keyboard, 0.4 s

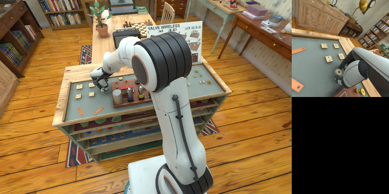R -275 643 593, -1 100 1, -80 -1 60, 11, tips 21 44 177, 22 90 179, 9 62 105, -14 58 93, -31 55 85. Base. Camera 673, 0 77 63, 100 0 0

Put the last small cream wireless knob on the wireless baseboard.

> d3 r14 w1 e2 x11 thumb 2 19 -7 index 2 -16 -6 middle 0 0 -7 ring 0 0 -6 little 1 1 -5
